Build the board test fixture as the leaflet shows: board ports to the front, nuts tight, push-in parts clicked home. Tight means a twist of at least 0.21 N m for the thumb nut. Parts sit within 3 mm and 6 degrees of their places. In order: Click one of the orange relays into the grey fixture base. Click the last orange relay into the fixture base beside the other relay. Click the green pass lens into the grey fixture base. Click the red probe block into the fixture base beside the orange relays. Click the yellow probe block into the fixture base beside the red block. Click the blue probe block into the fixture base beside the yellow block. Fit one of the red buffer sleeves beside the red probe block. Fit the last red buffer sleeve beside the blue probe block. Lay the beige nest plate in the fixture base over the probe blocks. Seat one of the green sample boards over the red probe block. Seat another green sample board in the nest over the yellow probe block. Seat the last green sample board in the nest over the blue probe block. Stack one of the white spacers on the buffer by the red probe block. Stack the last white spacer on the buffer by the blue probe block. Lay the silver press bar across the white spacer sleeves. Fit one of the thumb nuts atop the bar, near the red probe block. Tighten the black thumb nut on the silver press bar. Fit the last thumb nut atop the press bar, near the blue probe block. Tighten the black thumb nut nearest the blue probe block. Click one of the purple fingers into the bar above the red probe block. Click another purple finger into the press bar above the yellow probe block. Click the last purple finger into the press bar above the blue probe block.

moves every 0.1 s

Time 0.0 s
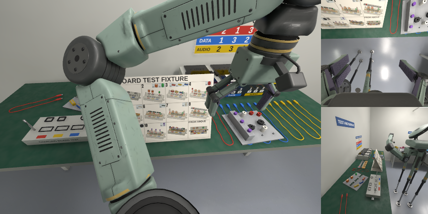C543 R547559308500600500600500505120e464533315 E497543

R500500500500500500490
R493501502
R483502504500500500470
R470503508
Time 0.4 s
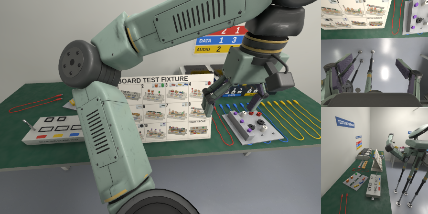C543 R543559309500600500600500505103e462535315 E497543

R460504510500500500462
R453505512e458515481
R452505512500500500463e456507470
R454504511e458501463
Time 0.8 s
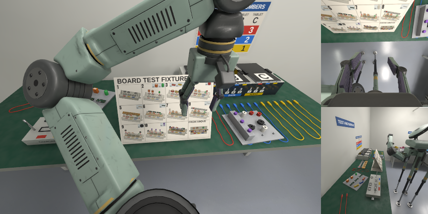C543 R523561314501600500600499505066e445541307 E497543

R457504511500500501475e464501464
R466504509e474501471
R476503507e482497476
R486501504e491494483
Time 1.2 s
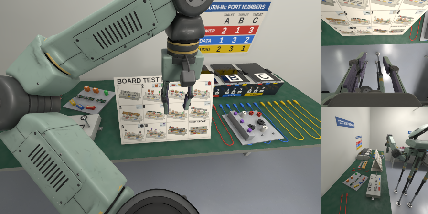C543 R510563318500600500600500505046e433542294 E497543

R494500501e496496491
hold
hold
B501501501
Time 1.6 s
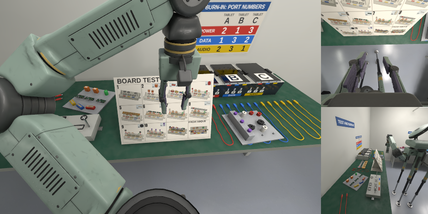C543 R509563318500600500600500505046e432541292 E497543

B507506510
B518514524
B530524541
B540532553
